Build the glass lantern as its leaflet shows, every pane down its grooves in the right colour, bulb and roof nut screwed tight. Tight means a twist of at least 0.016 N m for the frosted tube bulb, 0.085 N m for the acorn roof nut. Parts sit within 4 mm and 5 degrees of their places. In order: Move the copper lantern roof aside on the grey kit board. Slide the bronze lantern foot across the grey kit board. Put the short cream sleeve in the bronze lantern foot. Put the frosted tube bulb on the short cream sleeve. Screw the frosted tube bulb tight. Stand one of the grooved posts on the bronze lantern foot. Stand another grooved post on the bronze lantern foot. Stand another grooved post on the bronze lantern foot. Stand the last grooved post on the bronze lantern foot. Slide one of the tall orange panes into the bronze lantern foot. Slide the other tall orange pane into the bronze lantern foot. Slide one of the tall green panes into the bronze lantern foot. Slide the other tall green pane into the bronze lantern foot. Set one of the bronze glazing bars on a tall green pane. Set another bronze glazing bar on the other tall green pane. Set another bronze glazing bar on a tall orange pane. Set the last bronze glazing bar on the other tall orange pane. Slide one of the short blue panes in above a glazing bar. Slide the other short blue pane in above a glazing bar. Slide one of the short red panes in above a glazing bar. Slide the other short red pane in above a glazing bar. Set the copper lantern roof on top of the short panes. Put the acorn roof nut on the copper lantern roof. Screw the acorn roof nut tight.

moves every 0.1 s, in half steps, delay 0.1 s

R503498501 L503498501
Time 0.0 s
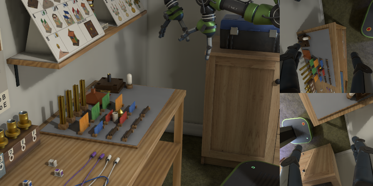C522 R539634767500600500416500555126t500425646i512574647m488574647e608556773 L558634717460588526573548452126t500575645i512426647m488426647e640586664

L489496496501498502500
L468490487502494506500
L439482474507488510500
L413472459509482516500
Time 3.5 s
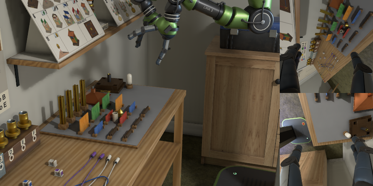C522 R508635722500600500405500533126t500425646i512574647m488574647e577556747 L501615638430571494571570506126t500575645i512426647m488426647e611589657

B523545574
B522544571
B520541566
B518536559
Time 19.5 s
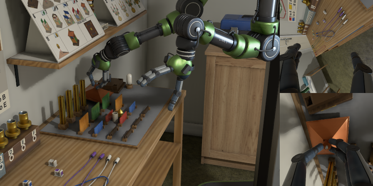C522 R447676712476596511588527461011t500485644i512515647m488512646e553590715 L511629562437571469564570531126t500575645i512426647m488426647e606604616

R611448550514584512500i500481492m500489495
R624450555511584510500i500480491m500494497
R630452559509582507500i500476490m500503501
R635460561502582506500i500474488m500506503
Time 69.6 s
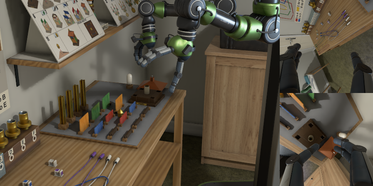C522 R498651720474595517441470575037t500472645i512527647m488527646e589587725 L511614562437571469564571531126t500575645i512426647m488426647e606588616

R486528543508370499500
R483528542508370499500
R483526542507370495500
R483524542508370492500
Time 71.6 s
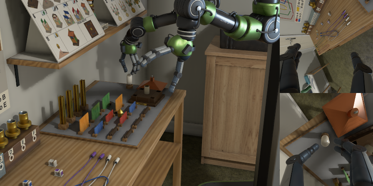C522 R483673750504600497573495432037t500472645i512527647m488527646e574584729 L511614562437571469564571531126t500575645i512426647m488426647e606588616

hold
hold
hold
R501518502
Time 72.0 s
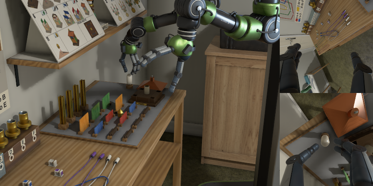C522 R483673750504600497573495432037t500472645i512527647m488527646e574584729 L511613562437571469564571531126t500575645i512426647m488426647e606588616

R499536503
R497546503
R494544502
R496530502
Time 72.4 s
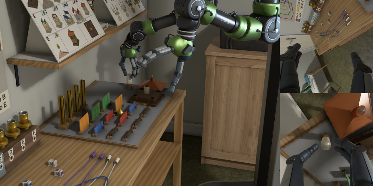C522 R483678750504600497573495432037t500472645i512527647m488527646e571583729 L511613562437571469564571531126t500575645i512426647m488426647e606588616

R498514501
hold
Rt500504500i500496500m500496500
Ri500495500m500495500
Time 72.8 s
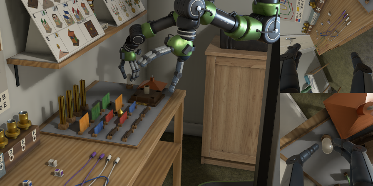C522 R482681750504600497573495432037t500472645i512527647m488527646e568582730 L511613562437571469564571531126t500575645i512426647m488426647e606588616

Rt500505500
Rt500504500i500495500m500495500
Rt500504500i500495500m500495500
Rt500504500i500495500
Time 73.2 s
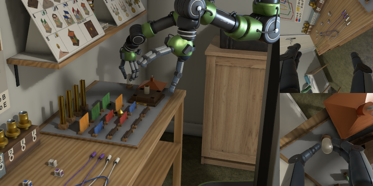C522 R482681750504600497573495432027t500478645i512521646m488521646e568582730 L511613562437571469564571531126t500575645i512426647m488426647e606588616

Rt500504500i500495500m500495500
Rt500504500i500495500m500495500
Rt500504500i500495500
Rt500501500i500499500m500499500
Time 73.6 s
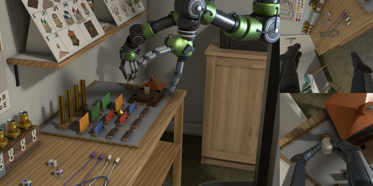C522 R482681750504600497573495432019t500481646i512517647m488517647e568582730 L511613562437571469564571531126t500575645i512426647m488426647e606588616

Rt500504499i500498499m500498499
Rt500506497i500496498m500496498
hold
Rt500506498i500495498m500495499
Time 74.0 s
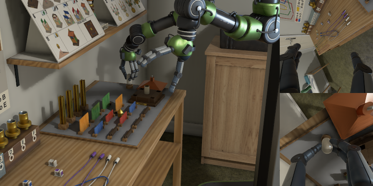C522 R482681750504600497573495432017t500482645i512516647m488516646e568582730 L511613562437571469564571531126t500575645i512426647m488426647e606588616

hold
hold
R502482499
R502466499500498500500
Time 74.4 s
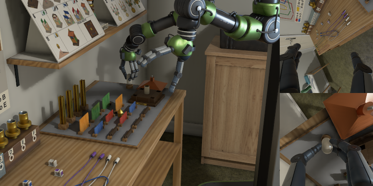C522 R482681750504600497573495432017t500482645i512516646m488516647e568582730 L511613562437571469564571531126t500575645i512426647m488426647e606588616

R506452493500496500500
R513448484500490500500
R524446459500480500500
R538448436500466500500
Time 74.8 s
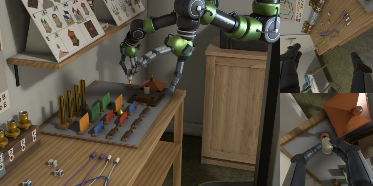C522 R483674749504600497576495435017t500482645i512516646m488516647e573584729 L511613562437571469564571531126t500575645i512426647m488426647e606588616

R551450411500454500500
R561450395499444498500
R566452385497438499500
R567456382497436499500
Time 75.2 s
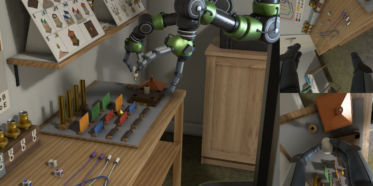C522 R491665734505600499590495457017t500482645i512516646m488516647e586587726 L511613562437571469564571531126t500575645i512426647m488426647e606588616

R562464391498440501500
R554474403500448500500
R542490425497460499500
R530504448497472499500
